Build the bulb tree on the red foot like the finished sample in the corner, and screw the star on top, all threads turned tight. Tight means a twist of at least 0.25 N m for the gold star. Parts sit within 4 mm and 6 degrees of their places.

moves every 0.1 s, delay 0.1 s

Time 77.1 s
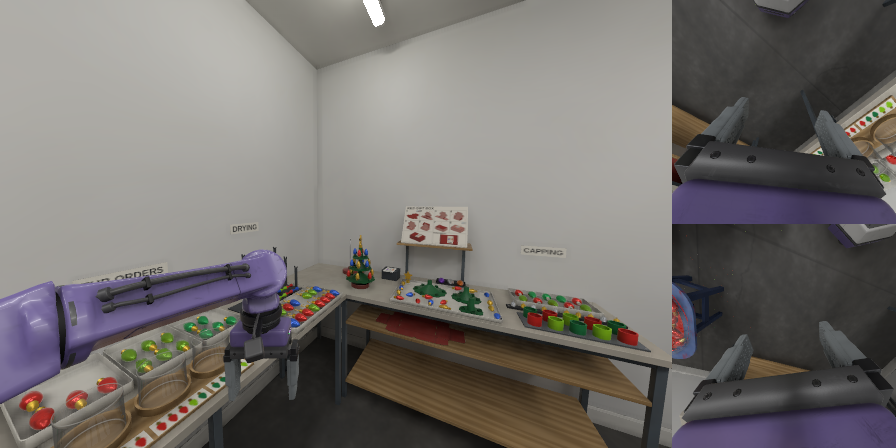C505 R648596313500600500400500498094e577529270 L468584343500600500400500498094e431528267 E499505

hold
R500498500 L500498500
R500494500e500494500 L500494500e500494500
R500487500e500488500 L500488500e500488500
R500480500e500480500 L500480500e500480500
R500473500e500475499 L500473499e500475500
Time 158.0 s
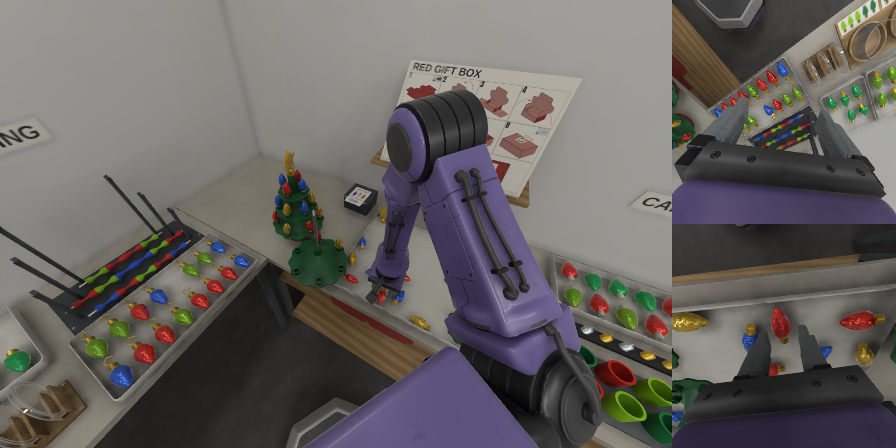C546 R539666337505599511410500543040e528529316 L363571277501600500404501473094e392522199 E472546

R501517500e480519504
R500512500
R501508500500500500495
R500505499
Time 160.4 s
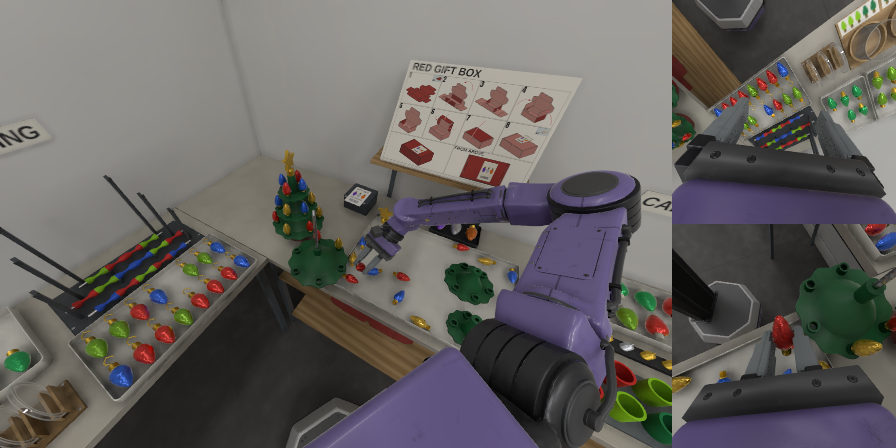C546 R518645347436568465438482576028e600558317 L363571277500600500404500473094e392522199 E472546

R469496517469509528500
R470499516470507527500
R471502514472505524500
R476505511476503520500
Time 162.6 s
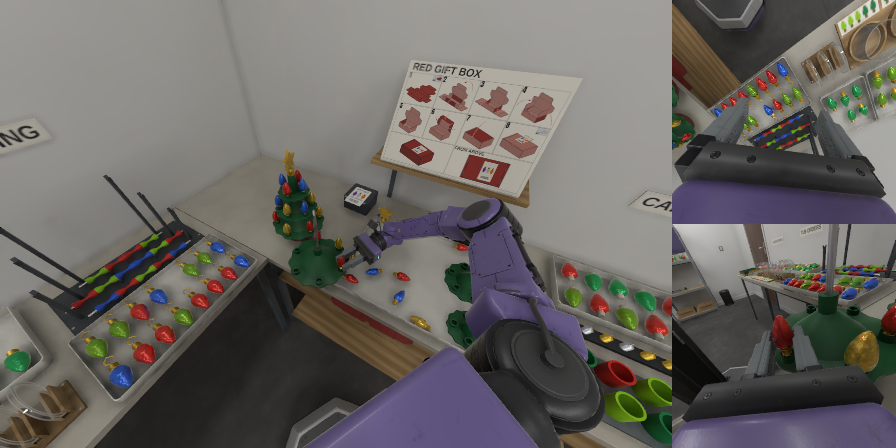C546 R504650353414514451450498587028e580581330 L363571277501600500404501473094e392522199 E472546

R500508500
R500507500
hold
hold
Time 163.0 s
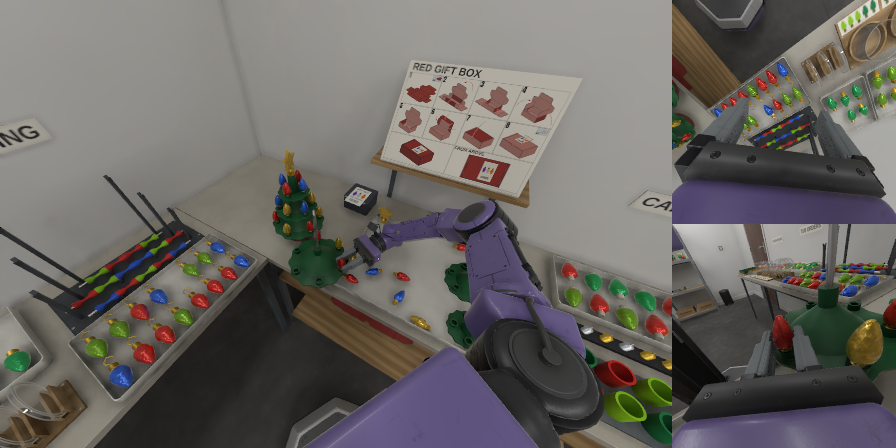C546 R504653353414514451450498587028e579583330 L363571277501600500404501473094e392522199 E472546

hold
hold
hold
hold
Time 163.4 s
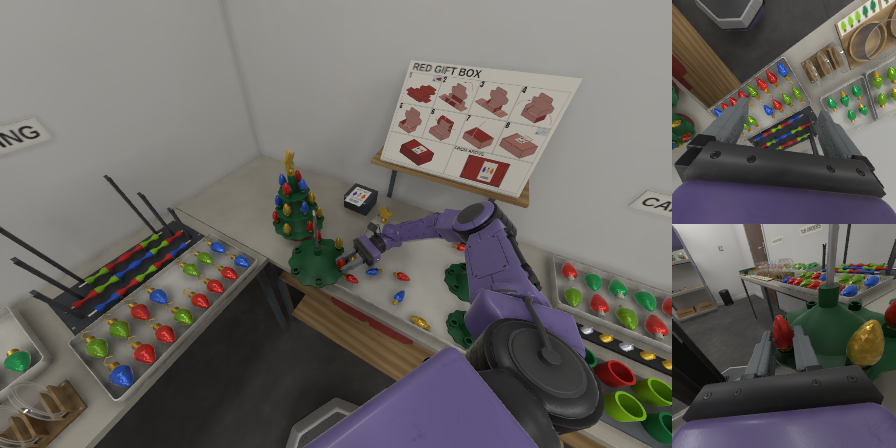C546 R504653353414514451450498587028e579583330 L363571277501600500404501473094e392522199 E472546

hold
hold
hold
hold
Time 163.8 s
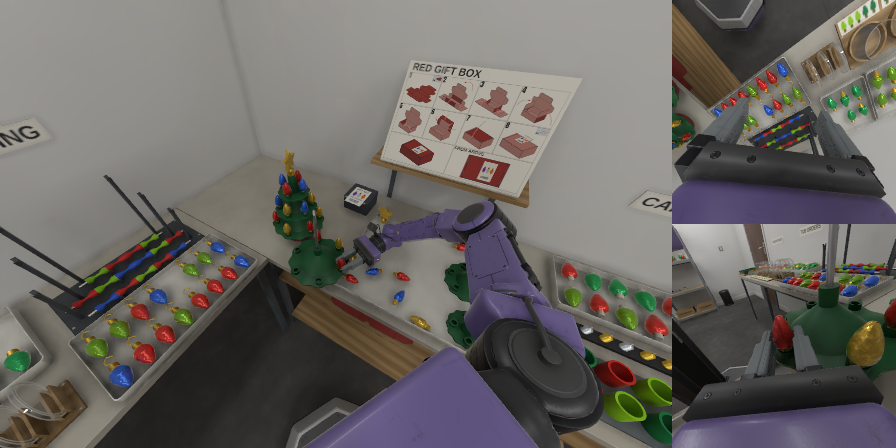C546 R504653353414514451450498587028e579583330 L363571277501600500404501473094e392522199 E472546

hold
hold
R500500500500500500500
hold
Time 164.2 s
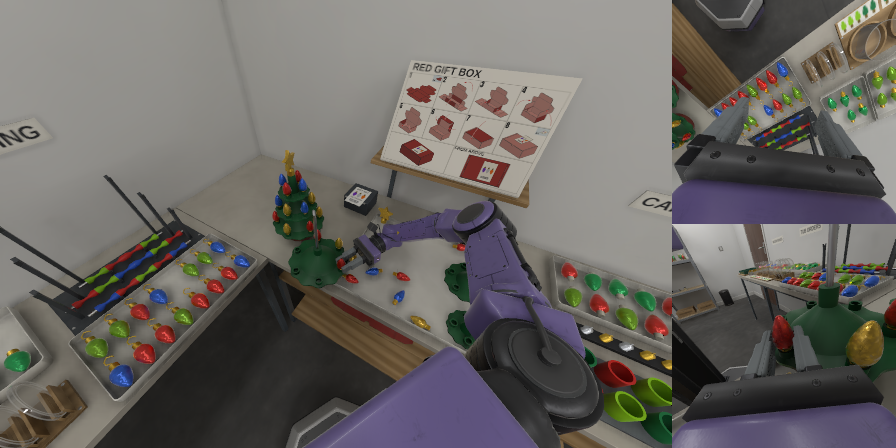C546 R504653353414514451450498587028e579583330 L363571277501600500404501473094e392522199 E472546

hold
hold
R500500500500500500512
hold
hold
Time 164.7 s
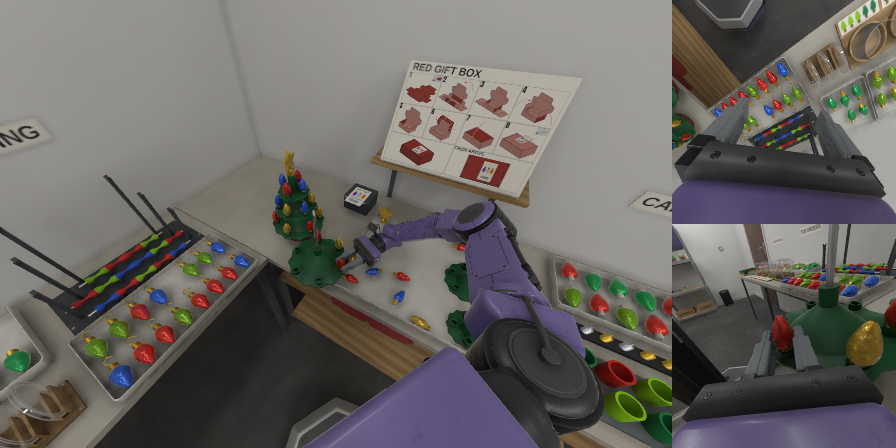C546 R504653352414514451450498587039e579583330 L363571277501600500404501473094e392522199 E472546

hold
R501498501
R504492502501500499500
R510482504502500499500
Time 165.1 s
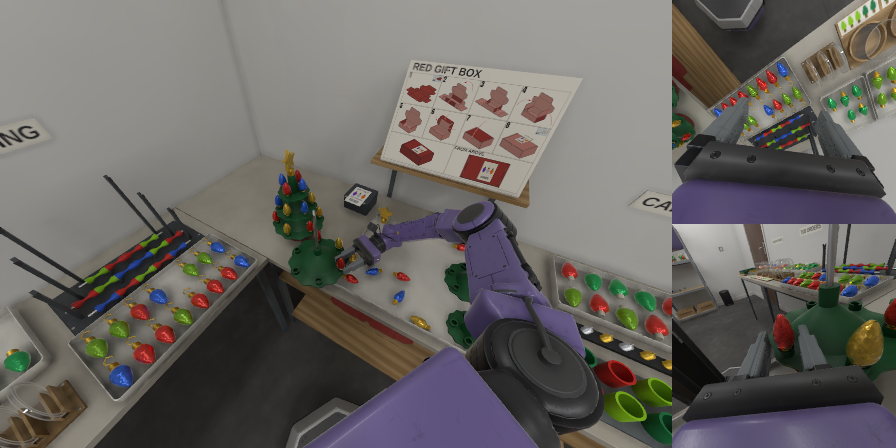C546 R504653353414514451450498587040e579583330 L363571277501600500404501473094e392522199 E472546

R520467504506498497500
R530455502511496496500
R537453495520491493500
R541458488526487491500
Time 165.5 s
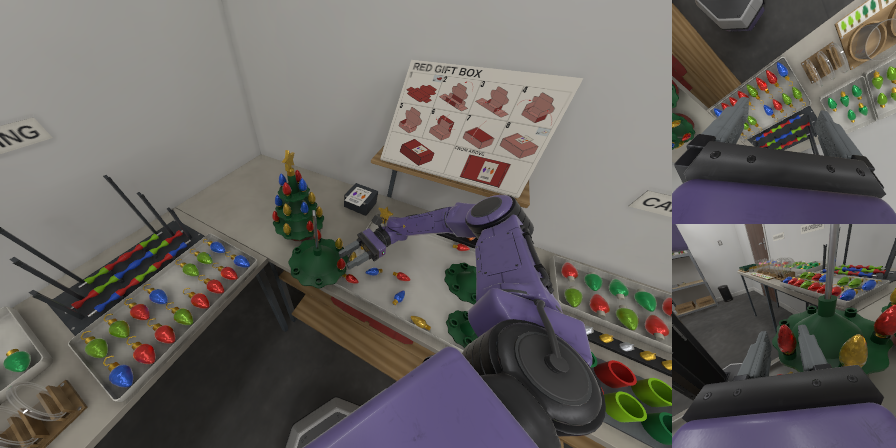C546 R510643354416520450448494585040e588573326 L363571277501600500404501473094e392522199 E472546

R541468482531482489500
R540477478532479489500
R538484476532475488500
R537489475530473488500
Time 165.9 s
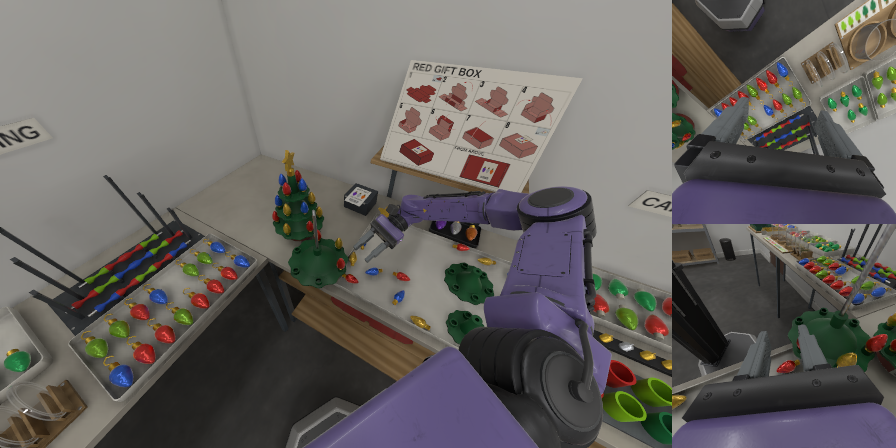C546 R523633349428545447433476570040e602565316 L363571277501600500404501473094e392522199 E472546

R537493474528470488500e529510471
R536496474526468488500
R536498473524466488500
R536500473521464487500
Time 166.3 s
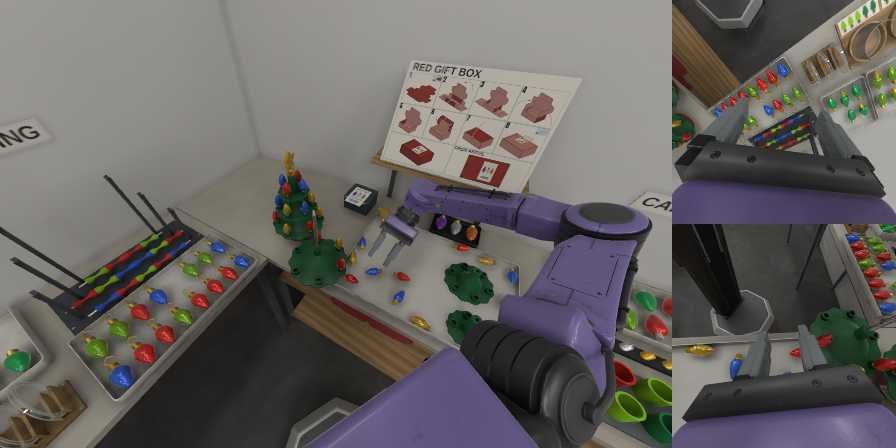C546 R532631342448566445415469543040e609567309 L363571277501600500404501473094e392522199 E472546

R536501473518463487500
R536503473515462487500
R536505473511460486500
R535507473508460486500
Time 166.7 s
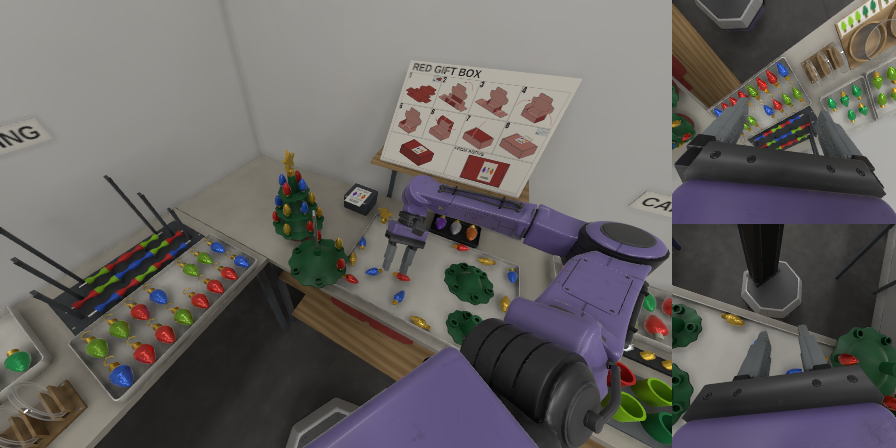C546 R544631332482583447403477497040e614573303 L363571277501600500404501473094e392522199 E472546

R535509472505459485500
R534512472501459485500
R534516472498459485500
R534521472494461485500
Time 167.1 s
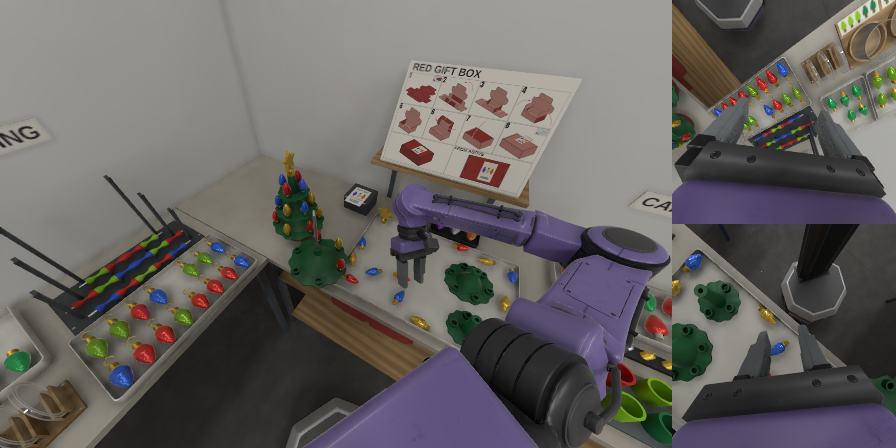C546 R554634324517586451410493456040e613572304 L363571277501600500404501473094e392522199 E472546

R532530472491463485500
R530539474490466485500
R523548479491473488500
R516552485493481491500e469495533
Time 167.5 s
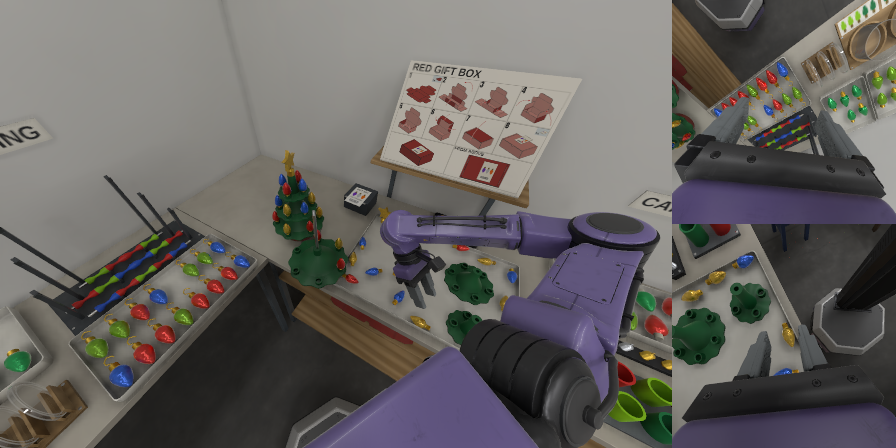C546 R563642316545578456430500428040e610568309 L363571277500600500404500473094e392522199 E472546

R509548492496489495500
R504539496
R502526498499498500500
R500515499
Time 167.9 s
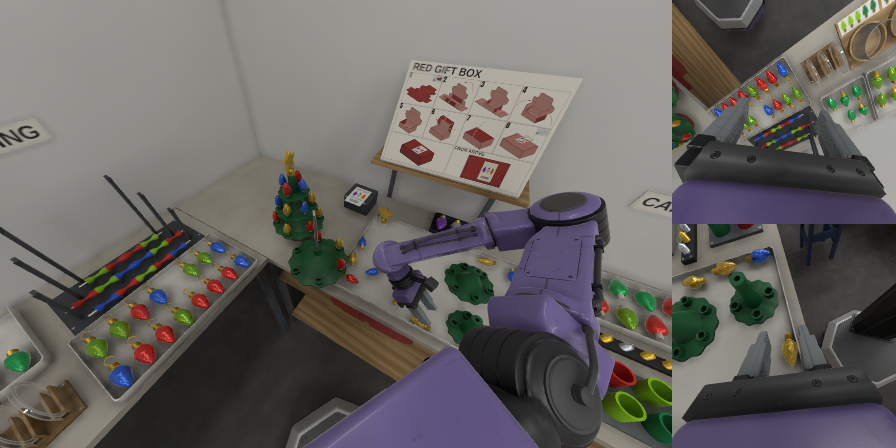C546 R567657312558571460443500418040e599567319 L363571277501600500404500473094e392522199 E472546

hold
hold
R500501500
hold
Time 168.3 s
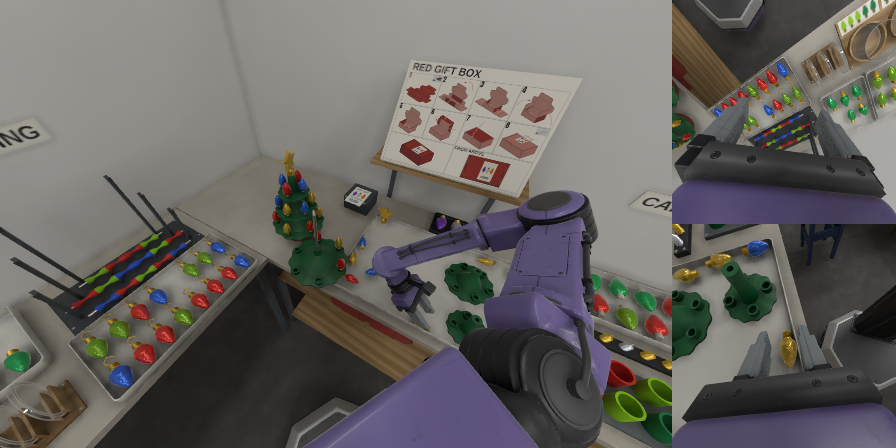C546 R567660312558571460443500418040e598568320 L363571277501600500404501473094e392522199 E472546

hold
R500505499500502500500
R499509499500503500500
R499513499500503499500
R500513500
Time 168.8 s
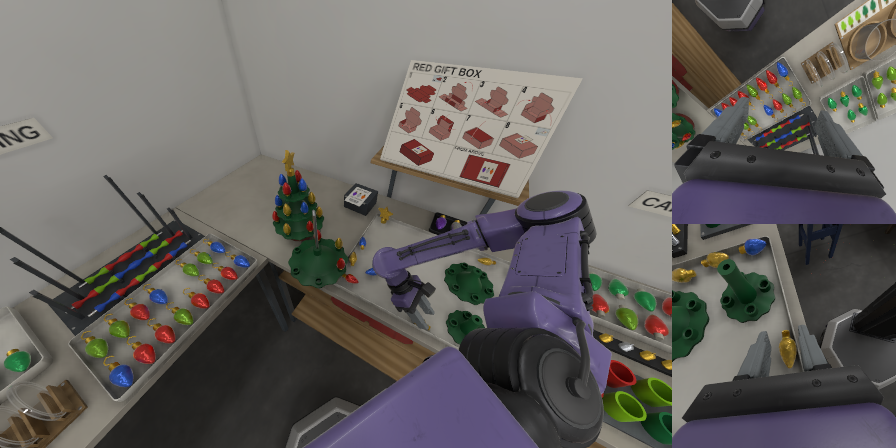C546 R567662312557571459442500419040e598568320 L363571277501600500404501473094e392522199 E472546

R502511502
R504507505
R506503508
R507501510
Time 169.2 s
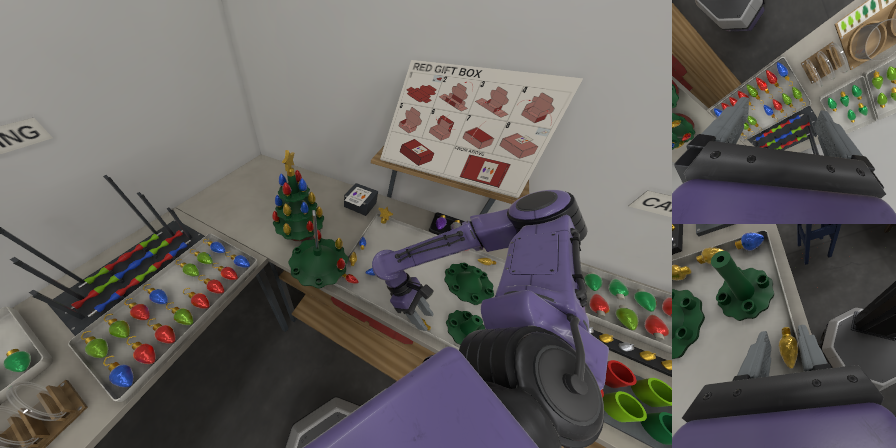C546 R568665313557570458441500419040e596569321 L363571277501600500404501473094e392522199 E472546

R508500511
R508500511
R507501509
R505503507
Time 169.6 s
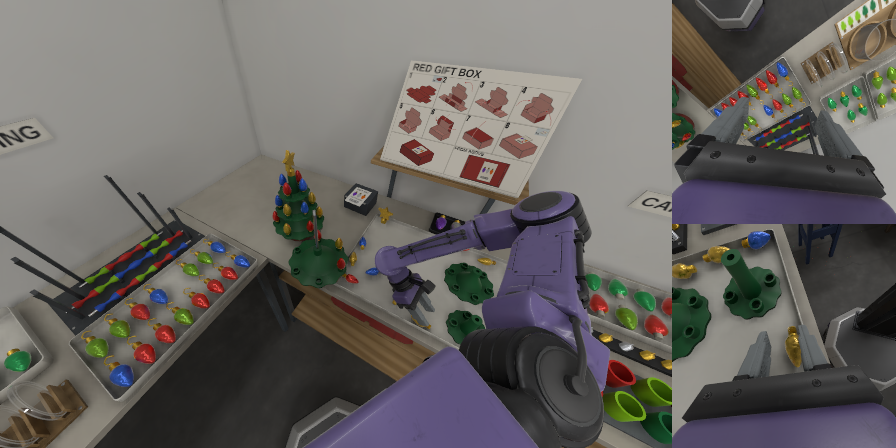C546 R570664316557570458441499419040e598569321 L363571277501600500404501473094e393522199 E472546

R503505504501500500500
R501506501
R499508499e500505501
R499510499e498507502
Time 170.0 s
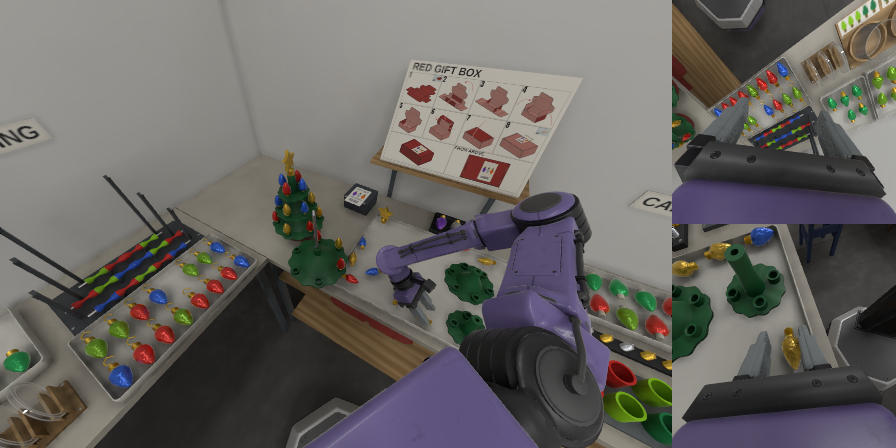C546 R571666317557571458441500419040e597570321 L363571277501600500404500473094e392522199 E472546

R499510500e497504503
R500509500500500500495
hold
R500503500500500500495
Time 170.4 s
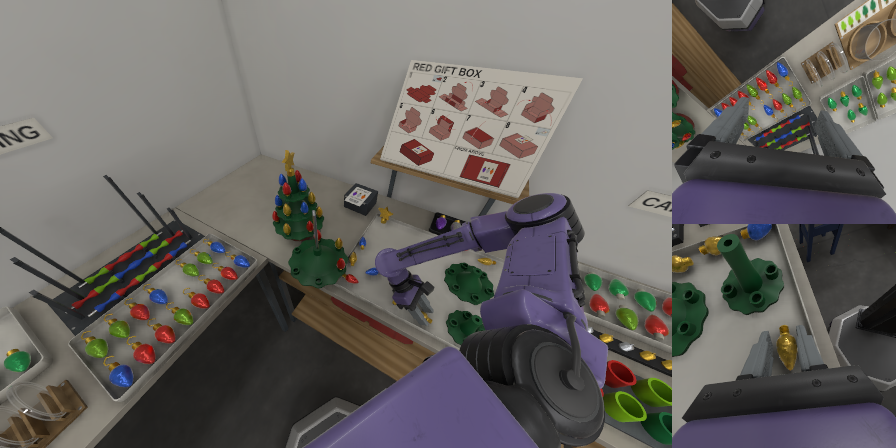C546 R570669317557571458441500419035e596571321 L363571277500600500404500473094e392522199 E472546

hold
R500500500500500500495
hold
R500499500
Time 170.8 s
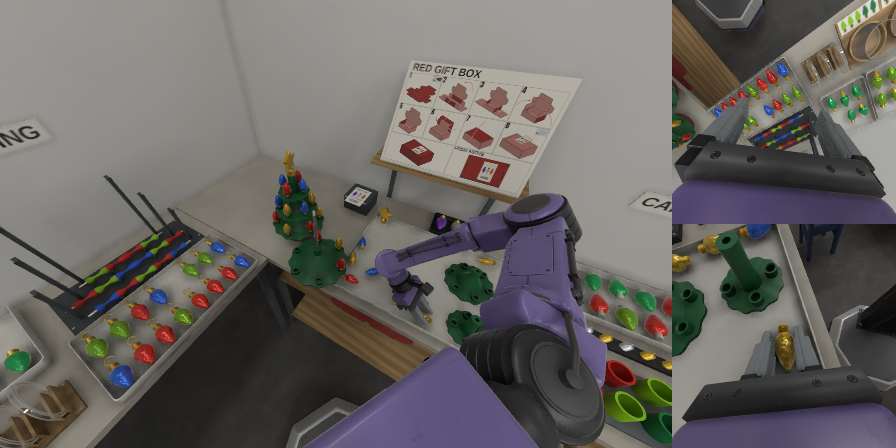C546 R570669317557571458441500419028e596571322 L363571277501600500404501473094e392522199 E472546

R500491500
R498480501501500502495
R488464504503500507500
R475453507505499513500
R458453511508498521500e529498473
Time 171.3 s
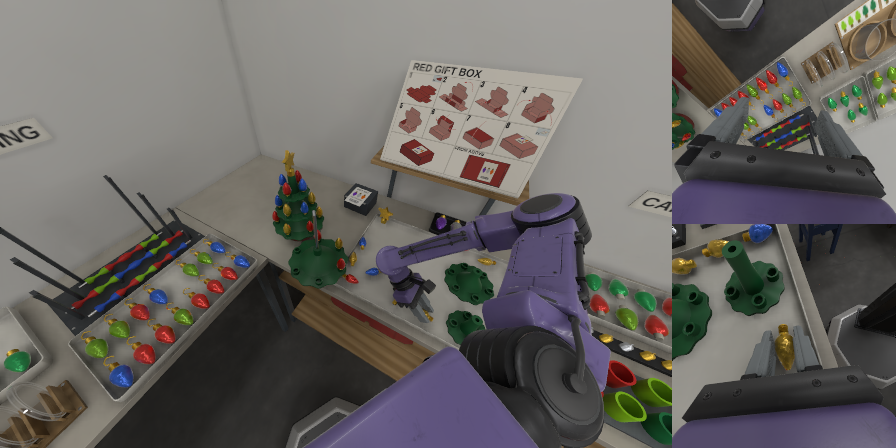C546 R570665317556572459441500419028e599569319 L363571277501600500404501473094e392522199 E472546

R444459515511496528500e526502475
R435468519513496533500
R430476521515495535500
R427482522516495537500
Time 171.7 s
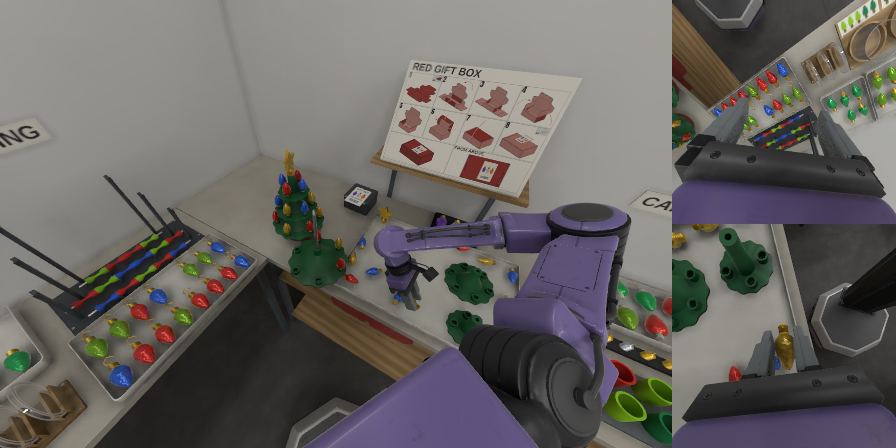C546 R553651322533590470445492417028e607569311 L363571277501600500404501473094e392522199 E472546

R426487523517494537500
R424490524518494537500
R424492525519494537500
R424494525520494537500
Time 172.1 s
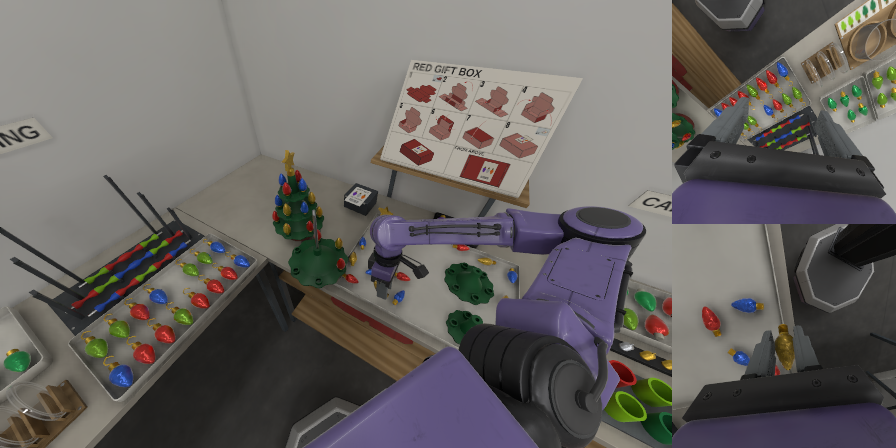C546 R533647328503599485452488413028e608569310 L363571277501600500404500473094e392522199 E472546

R424495525521494537500
R424497523521494537500
R426498521522495536500
R434500517520495533500
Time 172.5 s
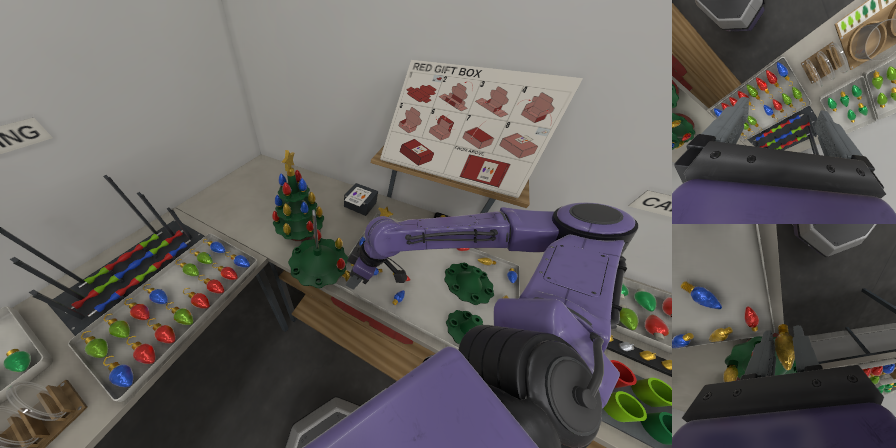C546 R511646336467594505461491408028e606568313 L363571277500600500404500473094e392522199 E472546

R445503512517496528500
R459505507512496521500
R472508503508497514500
R484508501
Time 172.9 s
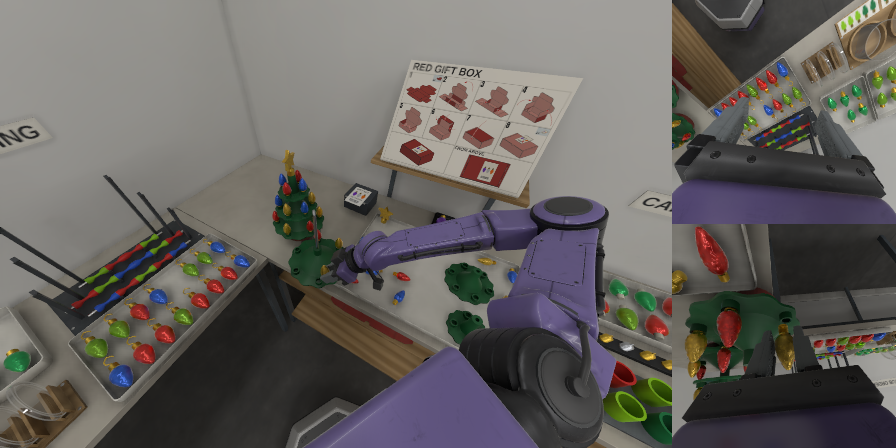C546 R491647341438576521467499406028e600570318 L363571277501600500404500473094e393522199 E472546

R492507500502499504500
hold
R499502500
hold
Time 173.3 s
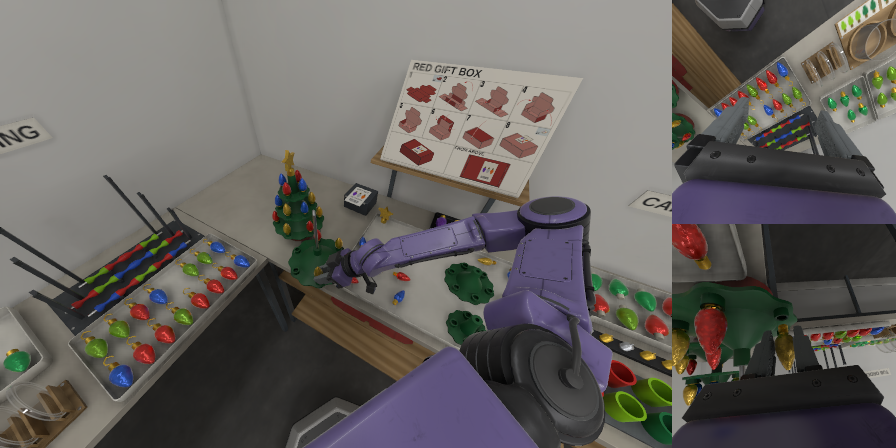C546 R488649341434572522468500405028e599571320 L363571277501600500404501473094e392522199 E472546

hold
hold
R500501500
R500502500
R499504499500501500500
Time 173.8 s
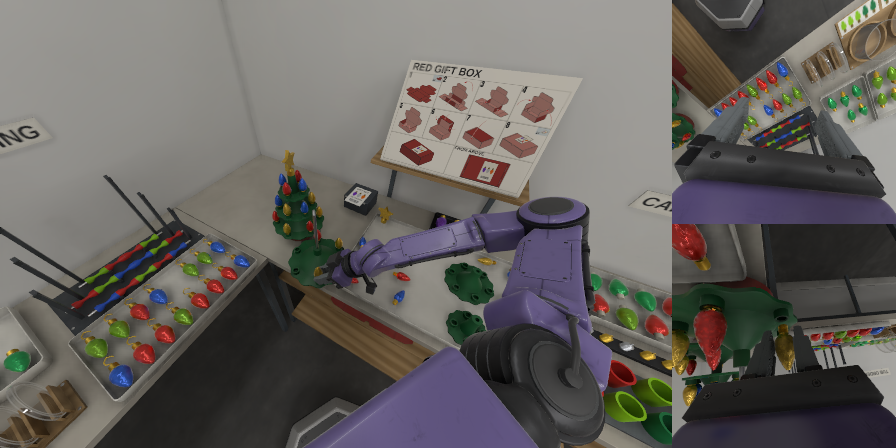C546 R488649341434572522468500405028e599571320 L363571277501600500404501473094e392522199 E472546

R499506499
R499507500
R500508500
R500508500
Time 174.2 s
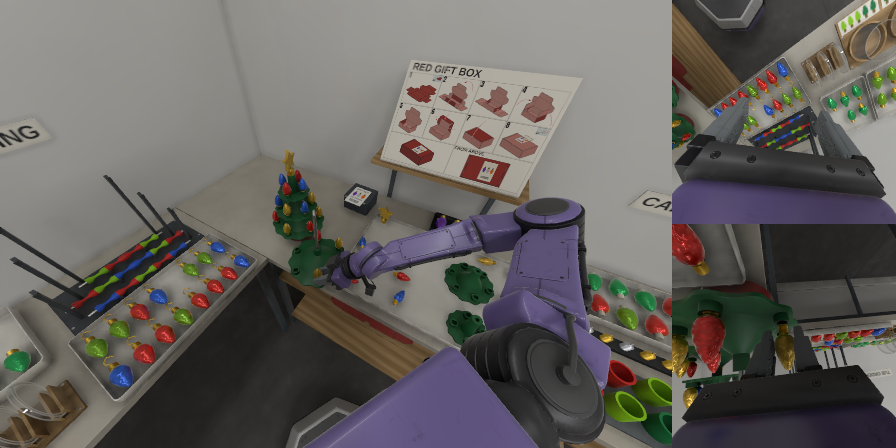C546 R488651341435572522468500405028e598572320 L363571277501600500404501473094e392522199 E472546

R500508500
R500508499
R500508499
R500508499499500500500
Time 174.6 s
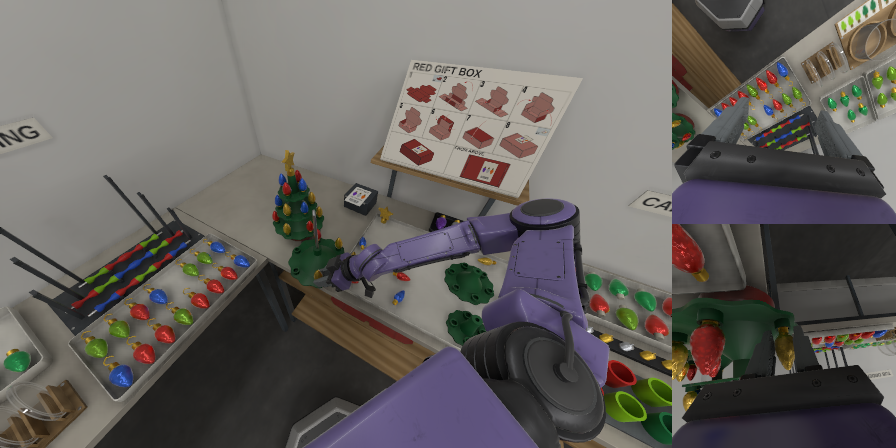C546 R488654341435572523468500405028e597573321 L363571277501600500404501473094e392522199 E472546

hold
R500504500
hold
hold
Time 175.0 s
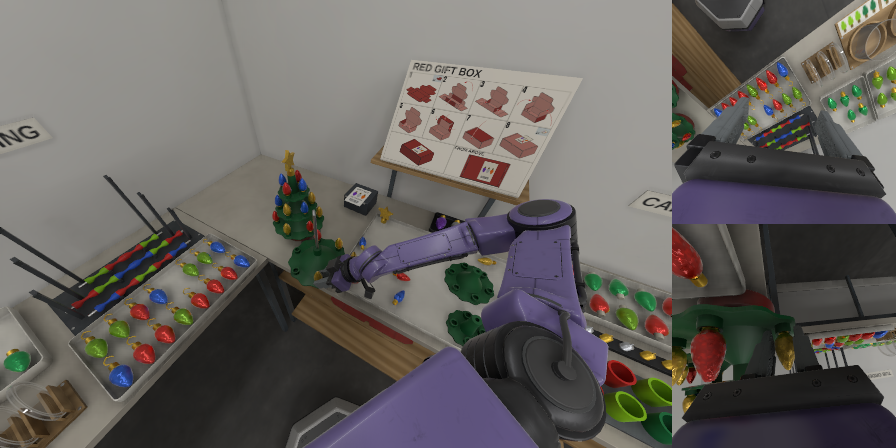C546 R488655341434572522468500405028e597574321 L363571277501600500404500473094e392522199 E472546

hold
hold
hold
hold
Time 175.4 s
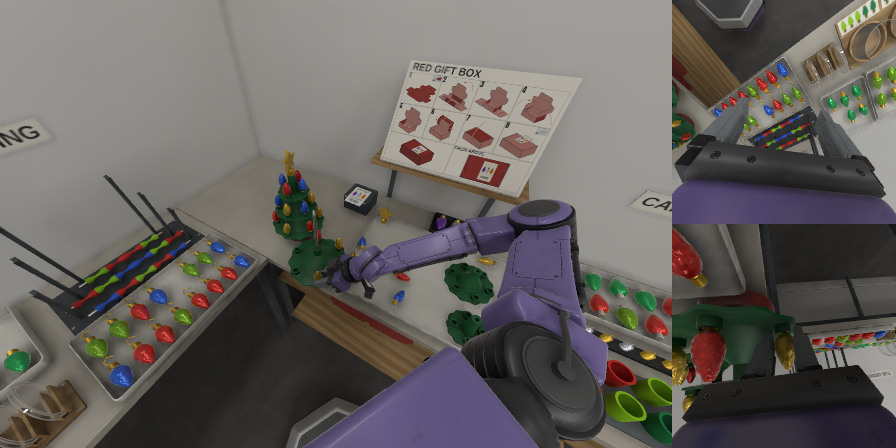C546 R488655342434572522468500405028e597574321 L363571277501600500404501473094e392522199 E472546

hold
hold
hold
hold
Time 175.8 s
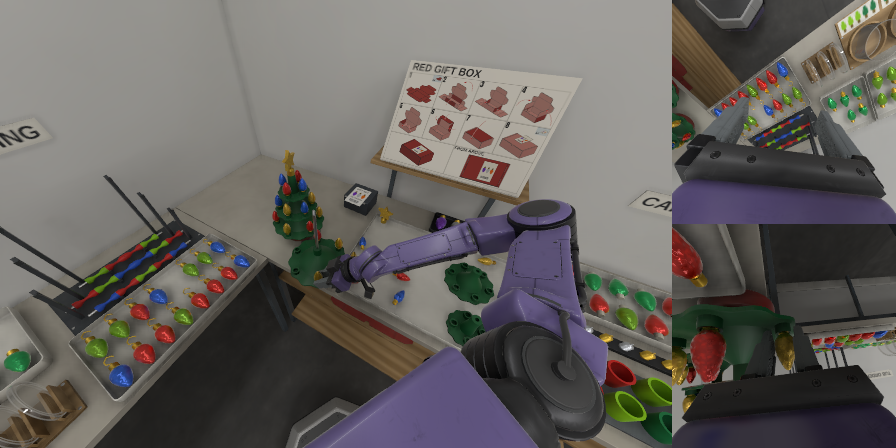C546 R488655342434572522468500405028e597574321 L363571277501600500404501473094e392522199 E472546

hold
hold
hold
hold
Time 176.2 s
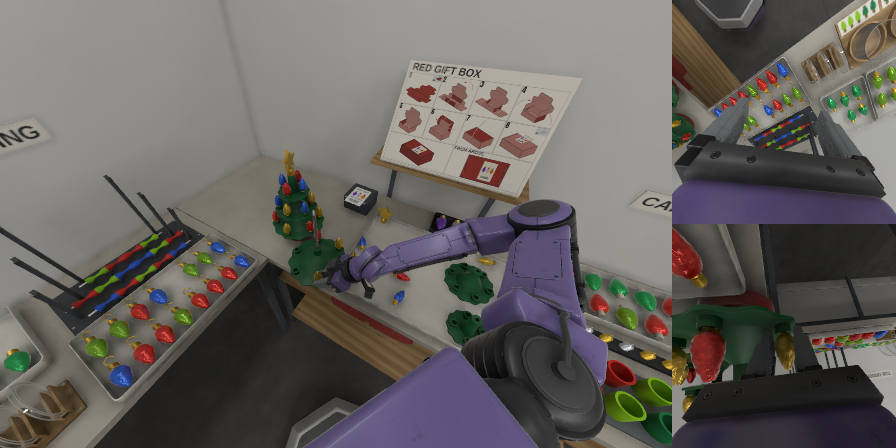C546 R488655342434572522468500405028e597574321 L363571277501600500404501473094e392522199 E472546

hold
hold
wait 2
R504502500
R509502501
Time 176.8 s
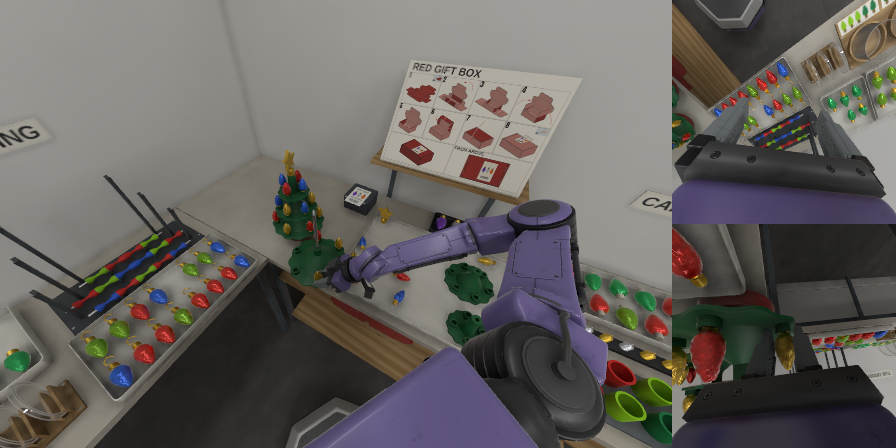C546 R488655342434572522468500405028e597574321 L363571277501600500404501473094e392522199 E472546

R518501504
R525501507
R529501511
R529501514500500500500
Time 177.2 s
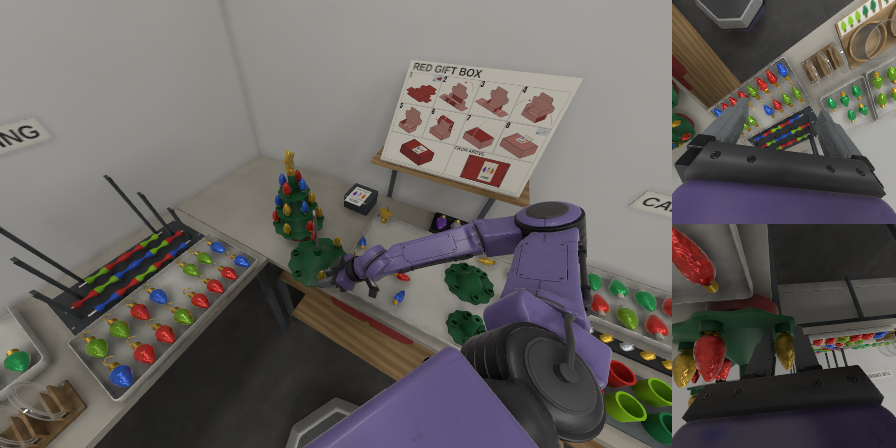C546 R493655343434572522468499405028e602573317 L363571277501600500404501473094e393522199 E472546

R528500518
R526500521
R523500525e511499490
R520500528
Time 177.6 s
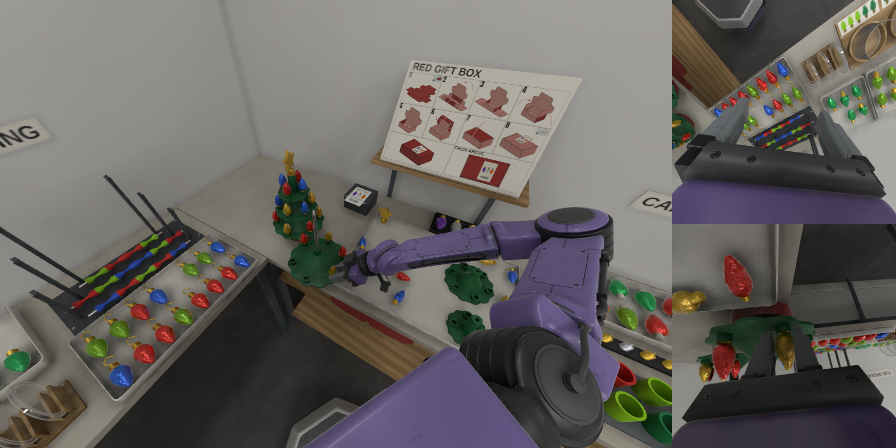C546 R501655347434572522468499405028e605572313 L363571277501600500404501473094e392522199 E472546

R517500530
R514500532
R509500533
R506500534
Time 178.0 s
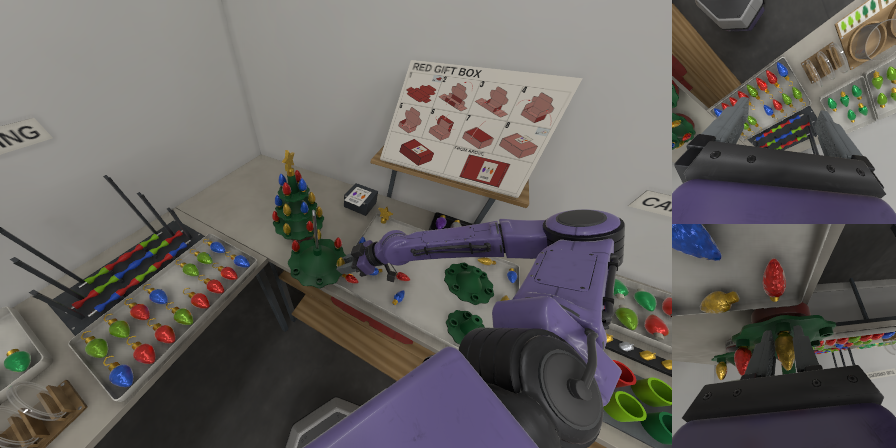C546 R506655355434572521468499405028e607571312 L363571277501600500404500473094e392522199 E472546

R501500534
R498500534
R493500533
R490500531
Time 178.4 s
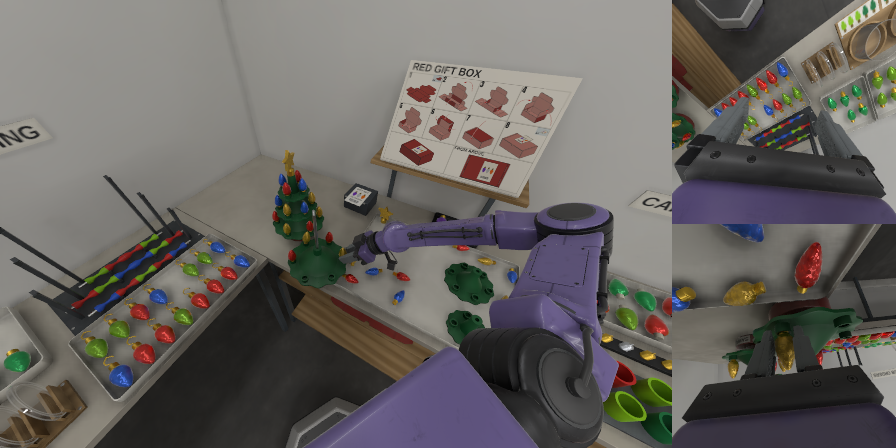C546 R508655365434572521468499405028e603570315 L363571277500600500404500473094e392522199 E472546

R489500526
R490500519501500500512
R493500512
hold
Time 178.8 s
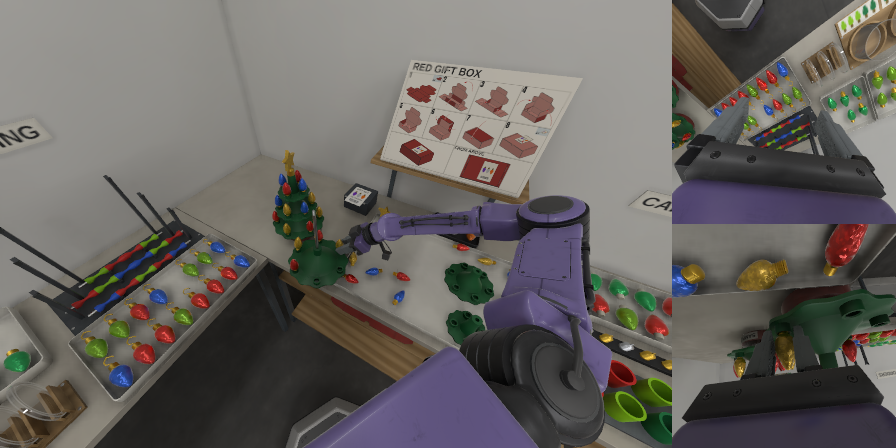C546 R504655374434572521468499405040e597570321 L363571277501600500404500473094e392522199 E472546

hold
R501499501
R506496498501501499500
R513492496502501497500
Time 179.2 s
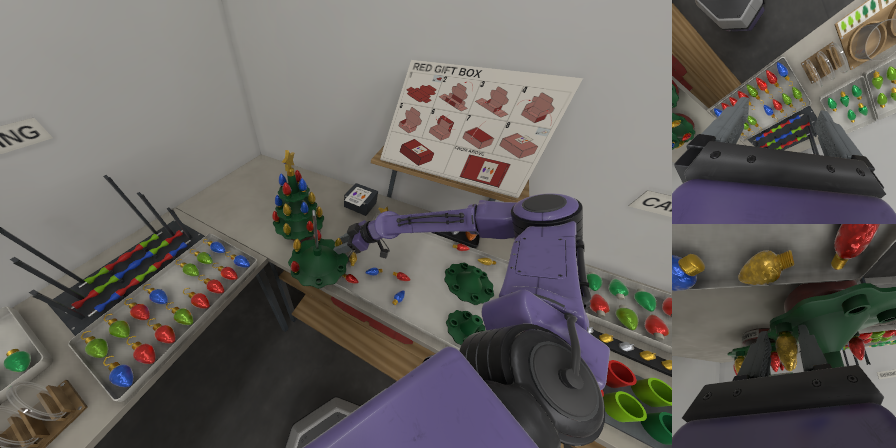C546 R504655375434572522468500405040e597570321 L363571277501600500404501473094e392522199 E472546

R527490491506501494500
R540490486510501490500
R555492480514499487500
R565494476518497484500
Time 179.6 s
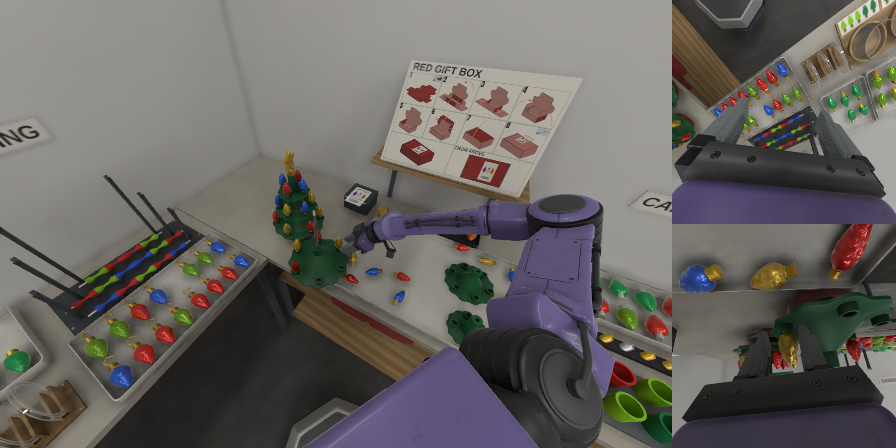C546 R513652373440575527467508406040e606568313 L363571277501600500404501473094e393522199 E472546

R572496473520493483500e556563408
R575497472521489482500e543567399
R579498472520484482500e529553398
R582499472519480482500e517537402
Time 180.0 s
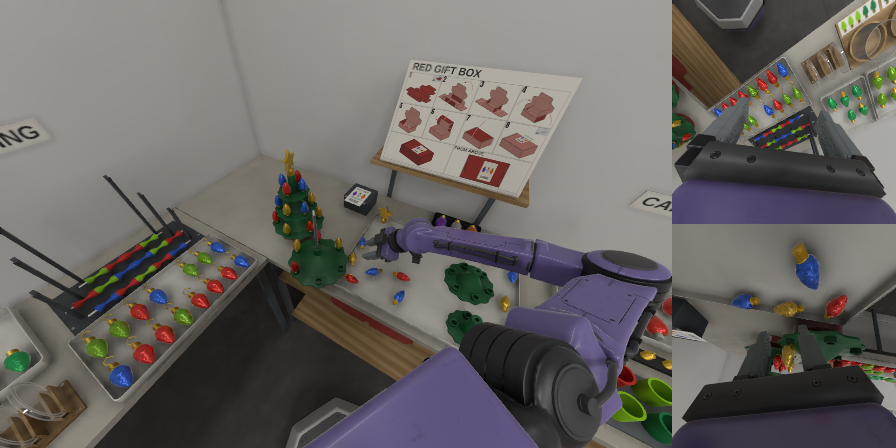C546 R533651365450577539478532408040e621587285 L363571277501600500404501473094e392522199 E472546

R582500471516476483500e509521411
R581501471513473485500e502512423
R581501470509470488500e498505438
R580502470505468490500e497501453
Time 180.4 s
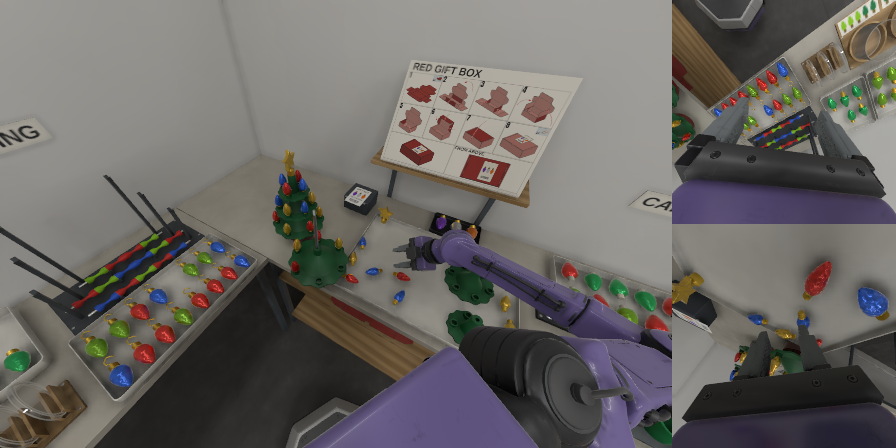C546 R554650357453579540503547412040e623593265 L363571277501600500404501473094e392522199 E472546

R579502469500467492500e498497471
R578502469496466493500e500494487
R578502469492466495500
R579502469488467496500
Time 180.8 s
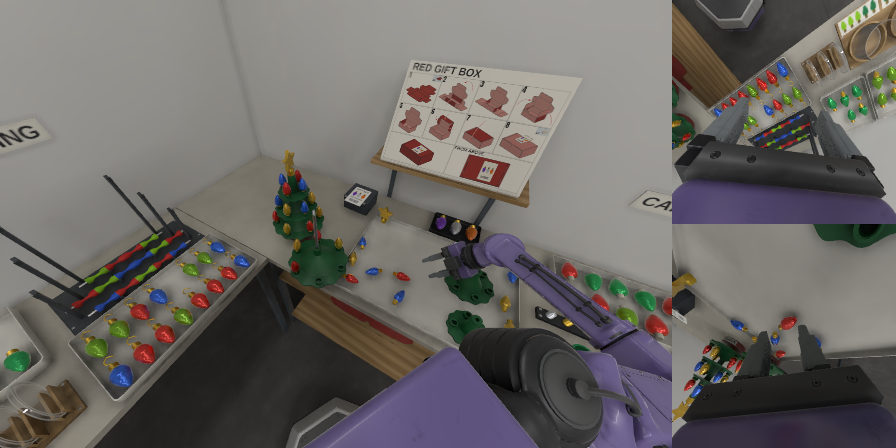C546 R581652347450583523540546421040e622592253 L363571277501600500404501473094e392522199 E472546

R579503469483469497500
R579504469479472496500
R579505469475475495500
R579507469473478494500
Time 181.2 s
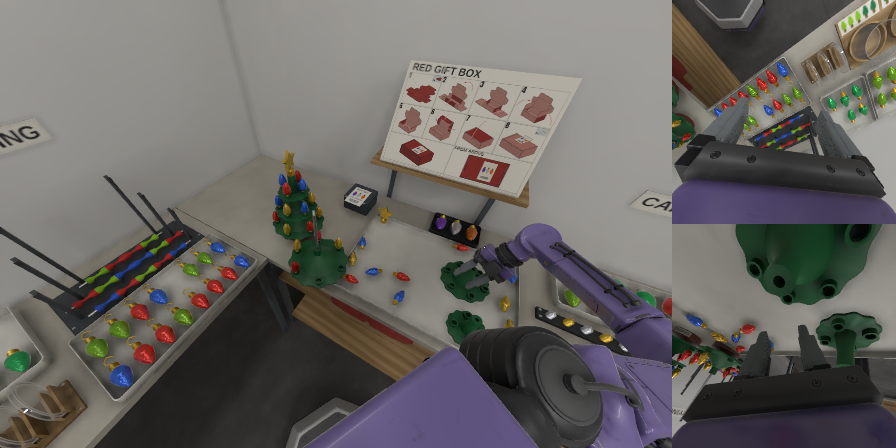C546 R602653338450586497562534429040e624587259 L363571277501600500404501473094e392522199 E472546

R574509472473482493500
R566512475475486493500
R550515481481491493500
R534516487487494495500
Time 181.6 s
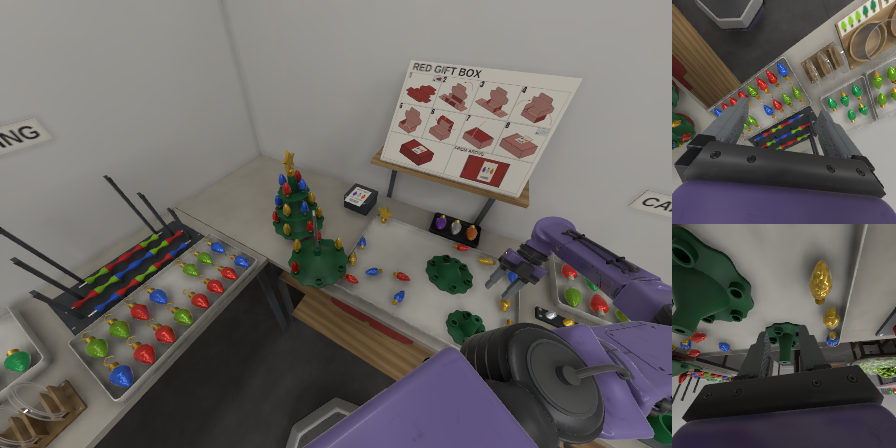C546 R626657328460583461578509438040e624580278 L363571277501600500404501473094e392522199 E472546

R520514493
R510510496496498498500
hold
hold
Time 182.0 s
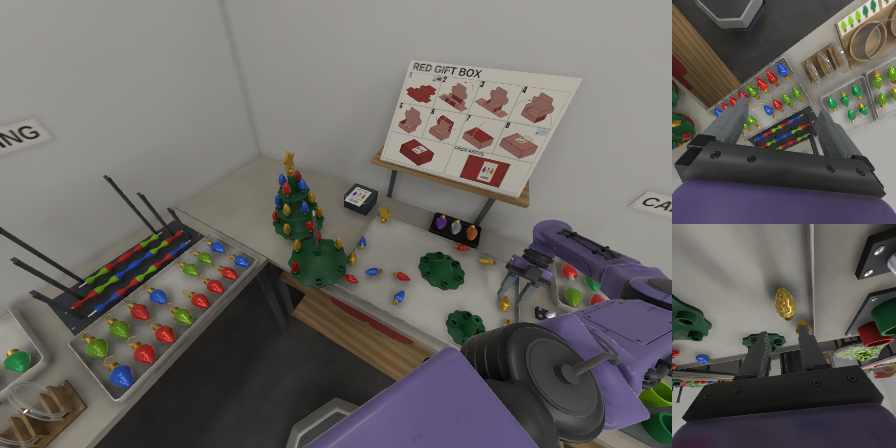C546 R633660326464580452581501441040e623579283 L363571277501600500404501473094e392522199 E472546

hold
hold
R505505501500498500500
R508510501500497500500
R508516501500497500500
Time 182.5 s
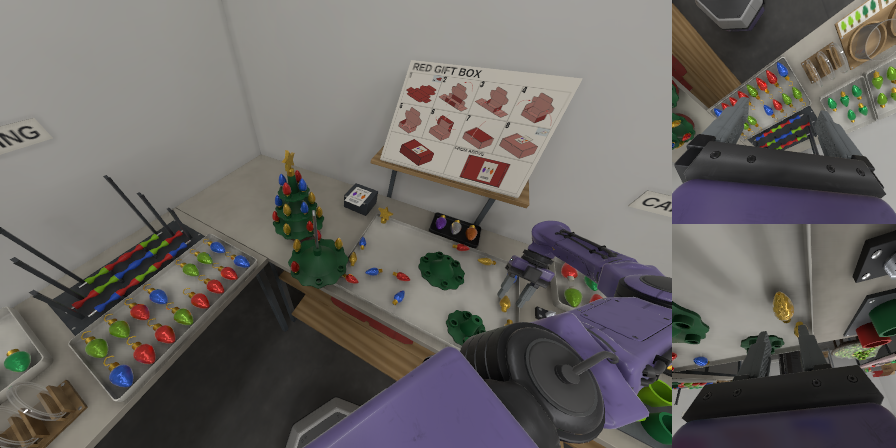C546 R633661326465580451581500441040e622579284 L363571277501600500404501473094e392522199 E472546

R506519501
R503519501
R501517500
R501512500
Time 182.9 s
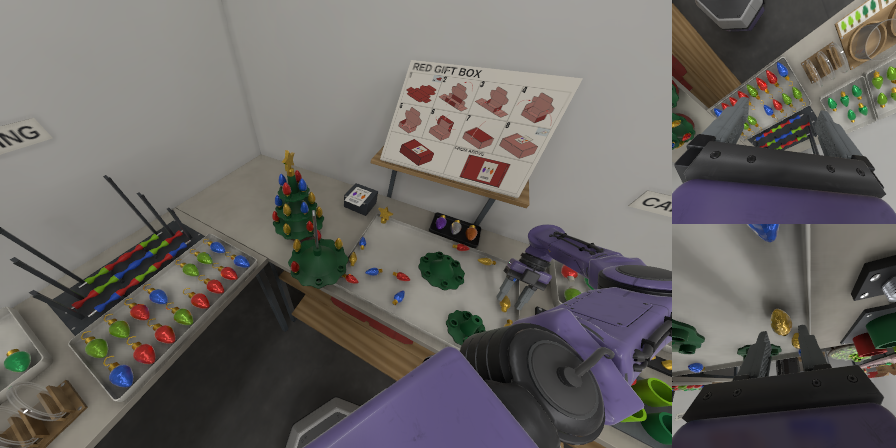C546 R635667326466580450582500443040e620580291 L363571277501600500404500473094e392522199 E472546

R501508500500500499495
hold
R500502500500500500495
R500501500
